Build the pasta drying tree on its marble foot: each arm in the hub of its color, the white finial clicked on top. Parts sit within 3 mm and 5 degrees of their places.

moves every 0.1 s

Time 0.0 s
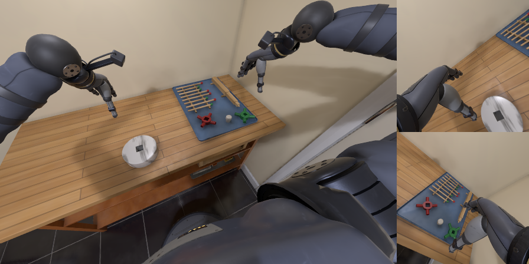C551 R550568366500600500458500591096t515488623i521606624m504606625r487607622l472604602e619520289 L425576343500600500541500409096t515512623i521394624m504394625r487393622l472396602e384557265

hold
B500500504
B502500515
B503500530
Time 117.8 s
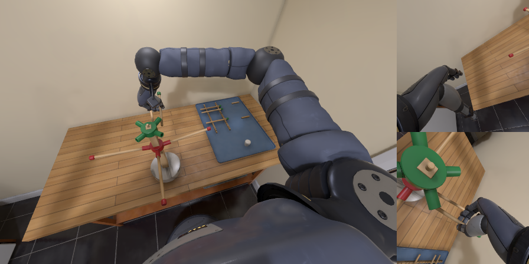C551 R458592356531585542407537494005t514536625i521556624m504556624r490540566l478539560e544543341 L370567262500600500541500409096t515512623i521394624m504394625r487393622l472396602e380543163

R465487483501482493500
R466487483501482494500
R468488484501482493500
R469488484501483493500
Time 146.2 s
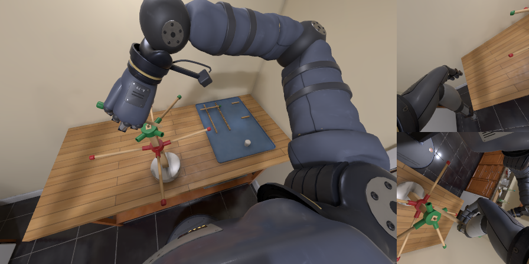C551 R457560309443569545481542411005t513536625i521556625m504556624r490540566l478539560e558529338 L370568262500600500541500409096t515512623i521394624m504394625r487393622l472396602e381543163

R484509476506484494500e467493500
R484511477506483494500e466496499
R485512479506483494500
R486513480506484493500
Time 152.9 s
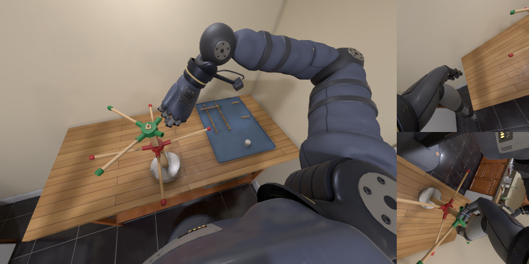C551 R481572326447570547471537412016t515531624i524562625m507562625r490540566l478539560e586541332 L370567262500600500541500409096t515512623i521394624m504394625r487393622l472396602e381543163

R517508526494517506500
R517509526494517505500
R516511526494517505500
R515513526494518505500
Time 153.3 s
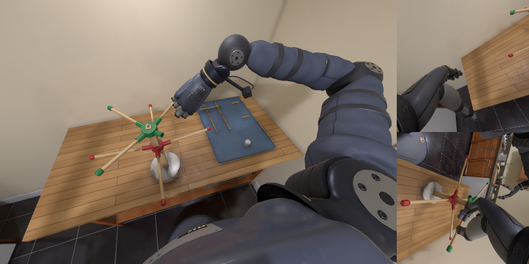C551 R489576338454571553446525420016t515531624i524562625m507563625r490540566l478539560e597546326 L370567262500600500541500409096t515512623i521394624m504394625r487393622l472396602e380543163

R514514527494518505500
R514516528494517505500
R514517528494517505500
R513518529494518505500e512504490
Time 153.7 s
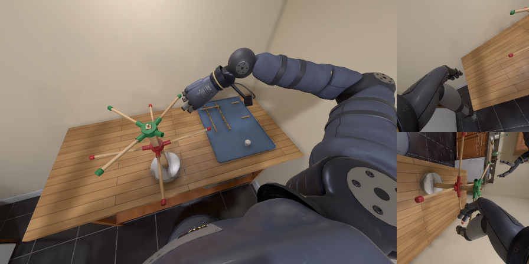C551 R495584350463573557425513435016t515531624i524562625m507563625r490540566l478539560e604550320 L370567262500600500541500409096t515512623i521394624m504394625r487393622l472396602e380543163

R512520529495518505500e509503492
R511521529495517505500
R511521530494517505500
R511521530494518505500
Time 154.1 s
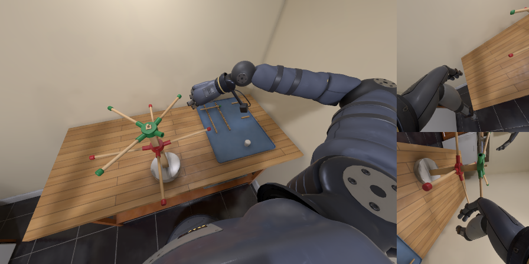C551 R501593364473576559410502457016t515531624i524562625m507563625r490540566l478539560e607552318 L370568262500600500541500409096t515512623i521394624m504394625r487393622l472396602e381543163

R510522530494518505500
R510522530494517505500
R510522530494517505500
R509522530494518505500
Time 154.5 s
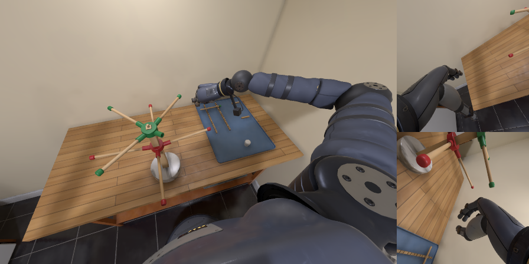C551 R505603377483580557402492482016t515531624i524562625m507563625r490540566l478539560e606555318 L370568262500600500541500409096t515512623i521394624m504394625r487393622l472396602e381543163

R509521531494518505500
R509520531494517505500
R509519530494517505500
R510518530494517505500
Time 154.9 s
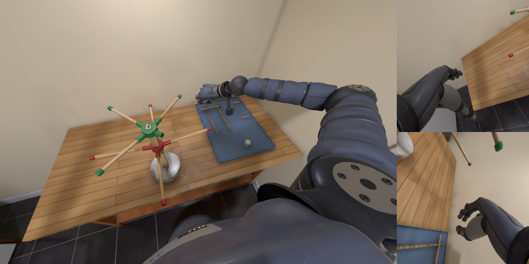C551 R510612390491585553402484510016t515531624i524562625m507563625r490540566l478539560e603558321 L370568262500600500541500409096t515512623i521394624m504394625r487393622l472396602e381543163

R510516530494517505500e491504507
R510515530493517505500
R509514530493517505500
R509515530493517505500
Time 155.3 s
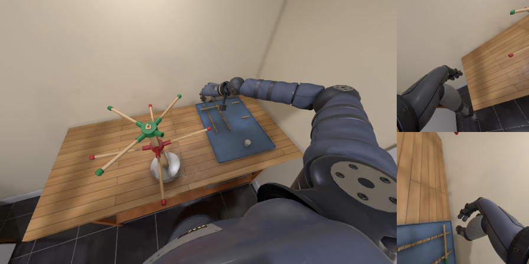C551 R514619403497590544409479536016t515531624i524562625m507563625r490540566l478539560e598561324 L370568262500600500541500409096t515512623i521394624m504394625r487393622l472396602e381543163

R509514529494517506500
R510514528494517506500
R510512528494517506500
R509512528493517505500
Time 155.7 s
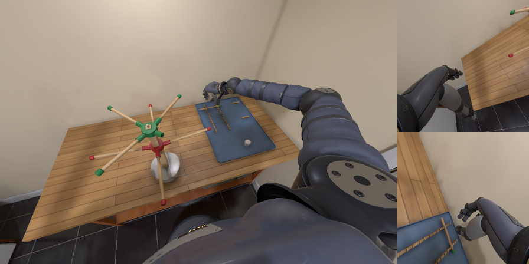C551 R518625415499593536424476560016t515531624i524562625m507563625r490540566l478539560e592565328 L370568262500600500541500409096t515512623i521394624m504394625r487393622l472396602e380543163

R509513527493517505500
R509514526494517505500
R509513525494517505500
R508513523494518506500
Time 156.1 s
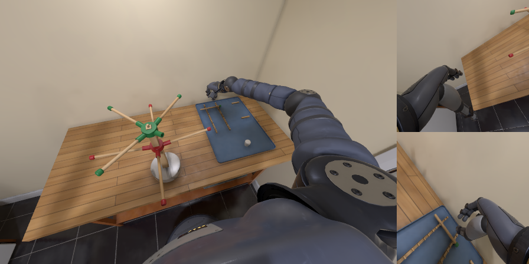C551 R522631426499597526444478580016t515531624i524562625m507563625r490540566l478539560e583569332 L370568262500600500541500409096t515512623i521394624m504394625r487393622l472396602e381543163

R507514521494518505500
R506515519494517505500
R505513514495514504500
R504512509496511503500
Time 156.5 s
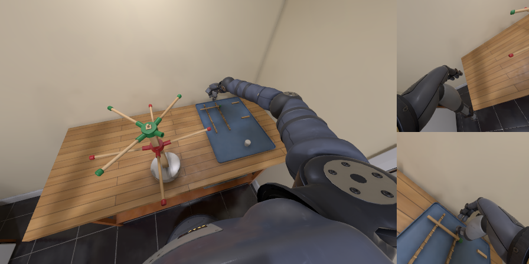C551 R525637433497598517466483592016t515531624i524562625m507563625r490540566l478539560e574573334 L371568262500600500541500409096t515512623i521394624m504394625r487393622l472396602e381543163

R502509506497508503500
R501507503498506502500
R501504501499504501500
R500502500500502500500
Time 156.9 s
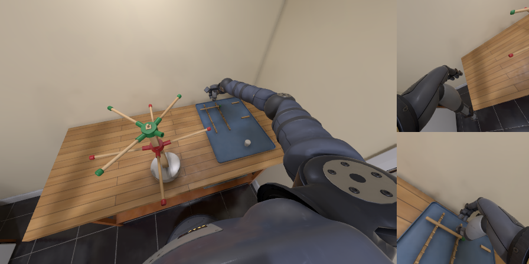C551 R525640434495599515474484595016t515531624i524562625m507563625r490540566l478539560e569575335 L370568262500600500541500409096t515512623i521394624m504394625r487393622l472396602e381543163

R500501500
hold
hold
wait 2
R500502500 L500502500
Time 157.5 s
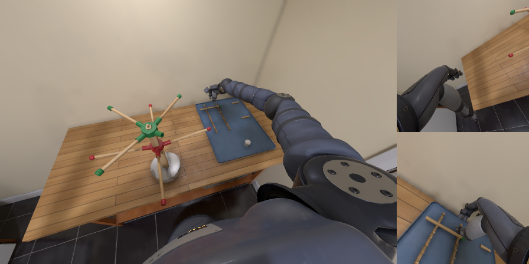C551 R525640434496599515474484595016t515531624i524562625m507563625r490540566l478539560e569575335 L370568262500600500541500409096t515512623i521394624m504394625r487393622l472396602e381543163

R500509500e499506501 L500509500e500509500
R500517500e500514501 L500517500e500518500
R500520500e501520500 L500520500e500523500
R500518501e501520500 L500518500e500521500
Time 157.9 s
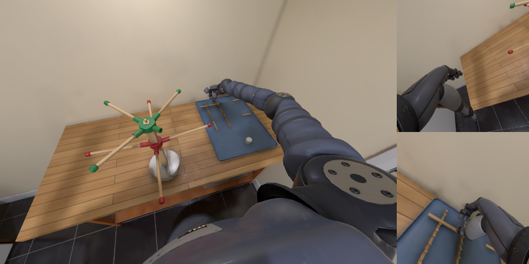C551 R525641434496599515474484595016t515531624i524562625m507563625r490540566l478539560e569573335 L371568262500600500541500409096t515512623i521394624m504394625r487393622l472396602e381542163

R501513500e500514500 L500513500e501514500
Le500506499
hold
hold
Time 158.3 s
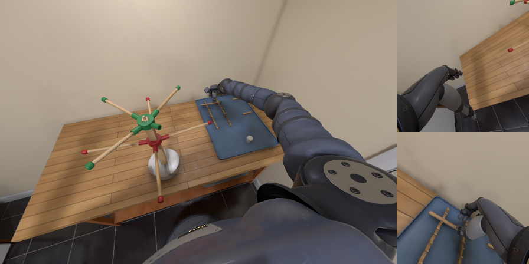C551 R525640434496599515474484595016t515531624i524562625m507563625r490540566l478539560e569574335 L370568262500600500541500409096t515512623i521394624m504394625r487393622l472396602e380543163

hold
R499513500
R498523501499500500500
R499523501
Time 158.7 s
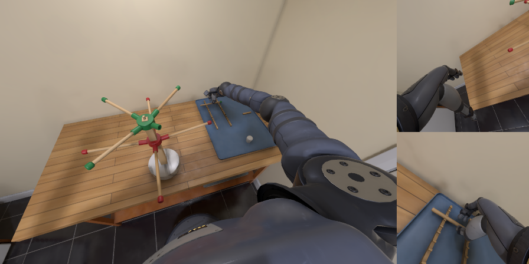C551 R525646434496599514474485595016t515531624i524562625m507563625r490540566l478539560e566577335 L370568262500600500541500409096t515512623i521394624m504394625r487393622l472396602e380543163

R499516501
R500509500
hold
hold
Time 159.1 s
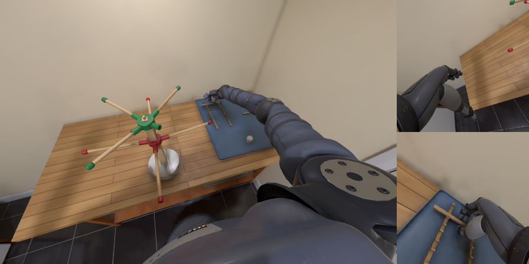C551 R525650434496599514474485595016t515531624i524562625m507563625r490540566l478539560e563579335 L370568262500600500541500409096t515512623i521394624m504394625r487393622l472396602e380543163

hold
Rt500504501i498498500m499497500
Rt500503501m499496500
Rt500504500i498498500m499496499
Rt501506500i499497500m499495499
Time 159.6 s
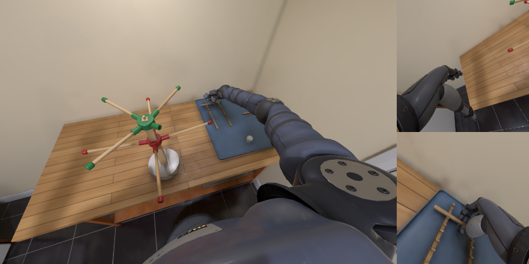C551 R525650434496599514474485595010t515534625i522560625m506559625r490540566l478539560e563579335 L370568262500600500541500409096t515512623i521394624m504394625r487393622l472396602e381543163

Rm499495499
Rt500506499i500497500m499495499
Rt500507498i500496499m499494497
Ri500495499
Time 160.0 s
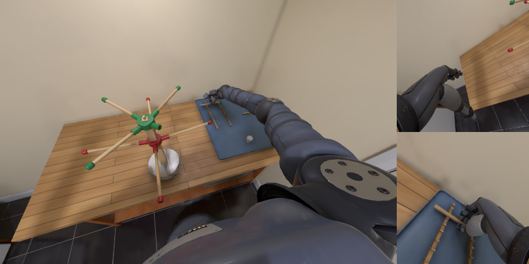C551 R525650434496599514474485595006t515536625i522558625m504557625r490540566l478539560e563579335 L370568262500600500541500409096t515512623i521394624m504394625r487393622l472396602e381543163

Rt500507498
Rt499508498
Rt499509497
hold
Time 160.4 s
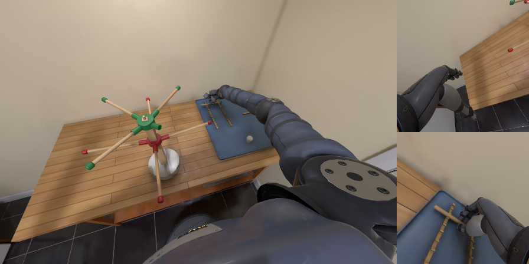C551 R525650434496599514474485595006t514536625i522557625m504556624r490540566l478539560e563579335 L370568262500600500541500409096t515512623i521394624m504394625r487393622l472396602e381543163

hold
R500496500
R500491500
R500485500
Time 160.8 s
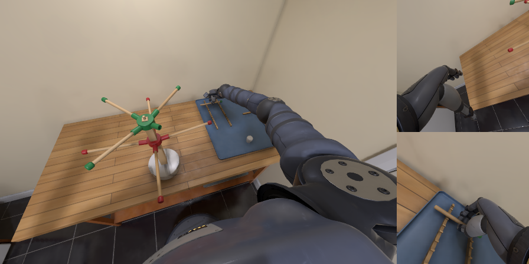C551 R525648434496599514474485595006t514536625i522557625m504556624r490540566l478539560e564578335 L370568262500600500541500409096t515512623i521394624m504394625r487393622l472396602e381543163

R501483500
R501489500
hold
hold
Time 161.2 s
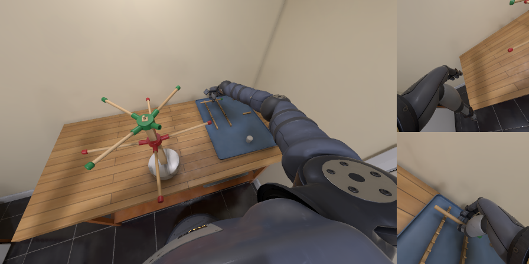C551 R525644434496599514474485595006t514536625i522557625m504556624r490540566l478539560e567576335 L370568262500600500541500409096t515512623i521394624m504394625r487393622l472396602e380543163

R499490497497502500500
R498480491494504500500
R496472482492505499500e516480502
R493470472489506499500e519478500
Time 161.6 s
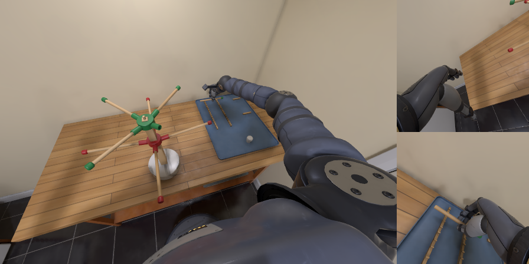C551 R524636430497600507479492597006t514536625i522557625m504556624r490540566l478539560e571571335 L370568262500600500541500409096t515512623i521394624m504394625r487393622l472396602e380543163

R491469464488507499500e520480498
R490470459487506498500e518481497
R490470457487506498500e513482499
R490471456486507499500e511485498
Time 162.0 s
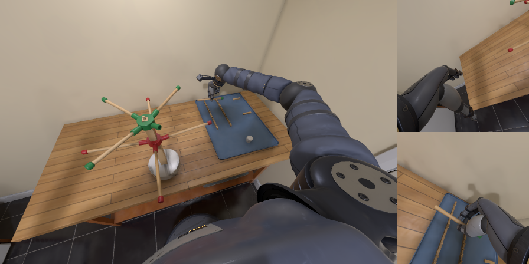C551 R520623412499599490488510599006t514536625i522557625m504556624r490540566l478539560e579563335 L370568262500600500541500409096t515512623i521394624m504394625r487393622l472396602e380543163

R490472455486507500500e510485498
R489472455487507500500
R489472456487507500500
R489472456487507500500
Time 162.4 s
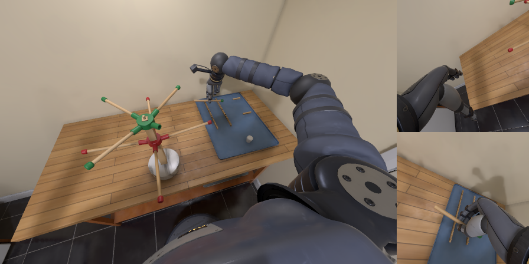C551 R515611393496596472499528596006t514536625i522557625m504556624r490540566l478539560e583557334 L370567262500600500541500409096t515512623i521394624m504394625r487393622l472396602e380543163

R488471456487507500500
R488471456487507501500
R489472455488508501500
R489473455488508501500
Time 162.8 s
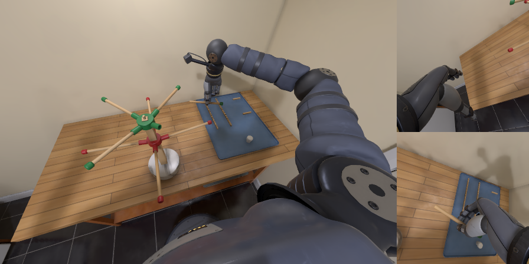C551 R510598373491590457510544589006t514536625i522557625m504556624r490540566l478539560e584553334 L370567262500600500541500409096t515512623i521394624m504394625r487393622l472396602e380543163

R489474454488508501500
R490474453489507500500e499490501
R490475453490507500500e498488500
R490477452490507500500
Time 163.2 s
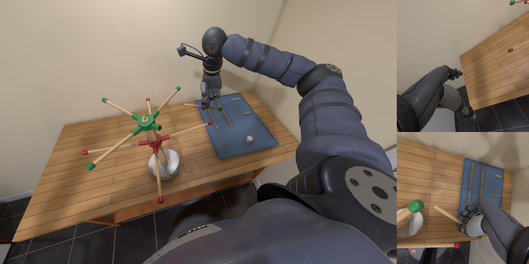C551 R506588352485583446519556580006t514536625i522557625m504556624r490540566l478539560e584550333 L370568262500600500541500409096t515512623i521394624m504394625r487393622l472396602e381543163

R491479451490507500500
R491479451490507500500e499487500
R491481450491507500500e497483500
R490481449491507500500e494485501
